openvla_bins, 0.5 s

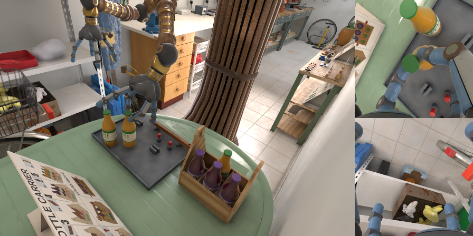R -458 -329 1090, -12 84 53, -88 15 -44, 195, tips 0 -110 179, 109 0 179, 0 109 179, -109 0 179. L -196 -11 791, -56 80 22, -54 -56 63, 22, tips 0 21 177, 131 0 168, -1 -20 177, -132 0 168. Base. Camera 1384, 10 -79 -60

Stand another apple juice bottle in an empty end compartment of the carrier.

128 128 128 128 128 128 255 128 128 128 128 128 128 128 128 128 128 128 128 185 109 110 131 105 110 9 128 128 128 121 128 132 128 128 128 136 128 133 128 128 128
